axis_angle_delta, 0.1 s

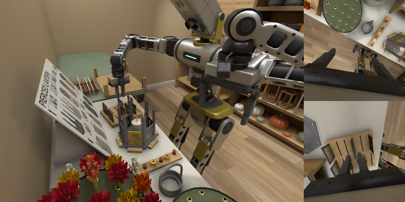R 393 -249 111, 0 0 -100, -99 -12 0, 22. L 306 352 311, 0 1 -100, 22 -98 -1, 110. Base. Camera 654 588 546, -43 -76 -48, -87 49 0

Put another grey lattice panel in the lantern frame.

right position: 0.0 0.0 -1.1; rotation: 0.00 -0.01 1.00 0.5
left position: 0.0 0.0 0.0
